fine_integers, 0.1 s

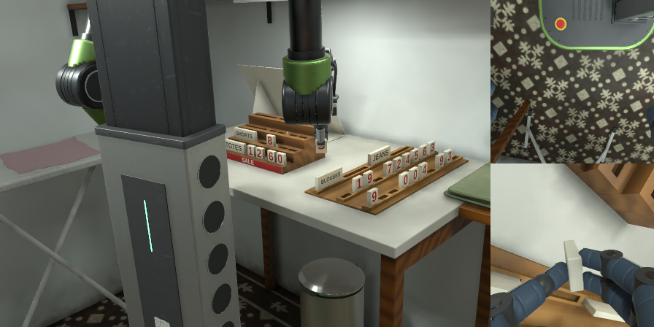R 455 -52 977, 43 20 -88, 77 42 47, 5, tips 0 -9 144, 12 13 146, -12 13 146. L 92 221 773, 3 0 -100, -100 9 -3, 126, tips 0 75 145, 12 -74 147, -12 -74 147. Base. Camera -772 -704 1398, 75 57 -33, 59 -81 -7
45476,-5204,97734,14447,24076,5872,539,0,-949,14420,1152,1312,14602,-1151,1288,14612,9159,22115,77294,-21047,23114,-319,12610,0,7518,14543,1151,-7407,14654,-1152,-7407,14654,0,0,0

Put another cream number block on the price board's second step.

47402,-41,98101,17172,22542,5995,0,0,1764,12743,1152,-1081,13406,-1152,-1048,13484,9156,22105,77295,-21053,23121,-314,12610,0,7519,14542,1151,-7410,14652,-1152,-7410,14652,4,-4,0
